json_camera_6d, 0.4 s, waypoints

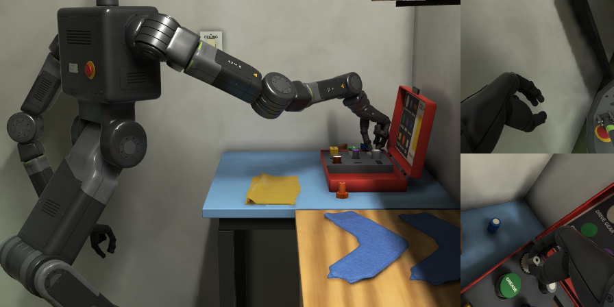R 439 -23 1984, 4 98 22, 93 -12 34, 7, tips 14 34 124, 25 56 126, 6 57 125, -10 43 56, -22 42 51. L -415 330 2175, 21 89 41, -63 45 -64, 16, tips 15 -31 124, 23 -62 125, 7 -63 125, -10 -40 66, -21 -39 59. Base. Camera 1274, -2 -98 -22
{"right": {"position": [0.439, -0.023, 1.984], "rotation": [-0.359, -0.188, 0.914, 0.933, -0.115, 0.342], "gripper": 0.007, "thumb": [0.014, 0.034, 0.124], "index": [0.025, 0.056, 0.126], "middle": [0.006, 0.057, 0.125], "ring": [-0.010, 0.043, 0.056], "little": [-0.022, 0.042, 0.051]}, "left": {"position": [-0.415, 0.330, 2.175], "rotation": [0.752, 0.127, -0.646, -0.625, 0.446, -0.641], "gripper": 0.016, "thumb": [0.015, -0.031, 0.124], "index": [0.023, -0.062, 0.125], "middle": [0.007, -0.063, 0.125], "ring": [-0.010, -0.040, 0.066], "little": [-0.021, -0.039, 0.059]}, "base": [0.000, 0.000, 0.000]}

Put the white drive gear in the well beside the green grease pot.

{"right": {"position": [0.439, -0.015, 1.985], "rotation": [-0.359, -0.189, 0.914, 0.932, -0.117, 0.342], "gripper": 0.000, "thumb": [0.016, 0.045, 0.121], "index": [0.023, 0.049, 0.123], "middle": [0.006, 0.053, 0.124], "ring": [-0.011, 0.042, 0.057], "little": [-0.021, 0.042, 0.051]}, "left": {"position": [-0.415, 0.330, 2.174], "rotation": [0.752, 0.127, -0.646, -0.625, 0.446, -0.640], "gripper": 0.017, "thumb": [0.015, -0.031, 0.125], "index": [0.023, -0.062, 0.125], "middle": [0.006, -0.063, 0.126], "ring": [-0.010, -0.040, 0.065], "little": [-0.022, -0.039, 0.060]}, "base": [0.000, 0.000, 0.000]}
